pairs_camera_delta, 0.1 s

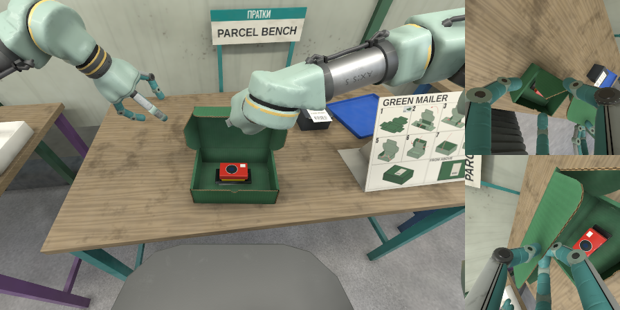R 23 -99 526, -16 -8 98, -8 99 7, 0, tips 0 -10 145, 6 4 146, -4 5 146. L -204 -118 531, 37 36 86, 22 -93 30, 69, tips 0 43 147, 37 -21 147, -37 -21 146. Base. Head 0 48. Camera 588, 0 -67 -75

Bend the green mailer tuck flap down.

R: position x=+0 y=+5 z=+6 rotation rx=-1.7 ry=+0.4 rz=-0.2 grip=+9 thumb thumb_x=+0 thumb_y=+13 thumb_z=-7 index index_x=-17 index_y=-10 index_z=-12 middle middle_x=+16 middle_y=-11 middle_z=-12 | L: position x=+0 y=+0 z=+1 grip=-1 index index_x=+1 index_y=+0 index_z=+0 middle middle_x=+0 middle_y=+0 middle_z=+0 | base forward=+0 left=+0 turn_left=+0.0
